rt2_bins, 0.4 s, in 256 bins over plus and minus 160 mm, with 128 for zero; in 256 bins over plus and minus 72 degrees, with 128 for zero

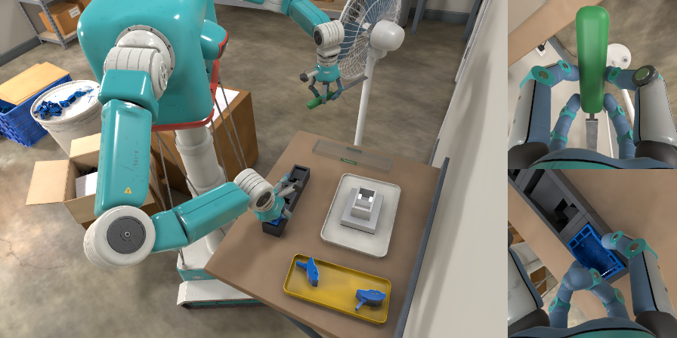R 261 -317 56, 20 36 -91, -41 -81 -41, 72, tips 0 -102 102, 22 0 126, 0 -17 79, -23 0 126. L 450 94 123, 0 0 -100, -96 26 0, 33, tips 0 23 122, 24 0 122, 0 -24 122, -23 0 122. Base. Camera 277 -872 813, -7 69 -72, 99 0 -10

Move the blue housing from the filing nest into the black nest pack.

0 128 128 128 128 128 128 112 128 128 128 141 128 128 128 128 128 115 128 128 128 128 128 128 128 128 218 128 128 128 128 128 128 128 128 128 128 128 128 128 128 128
